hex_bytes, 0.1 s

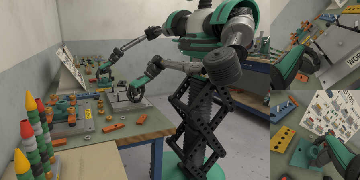R -234 331 1195, -5 100 -1, -99 -5 -14, 62, tips 15 8 124, 24 85 125, 6 85 125, -10 40 66, -21 39 59. L 1 332 795, -5 100 -1, 99 6 16, 24, tips 15 -26 125, 24 -65 126, 6 -65 126, -10 -43 56, -22 -42 51. Base. Camera 381, 0 33 94, 100 1 0

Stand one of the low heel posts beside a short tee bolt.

80080080080080080059F800800800800800800800800800800800800800800800800800800800800800B138008117FF800800800800800800800800800800800800800800800
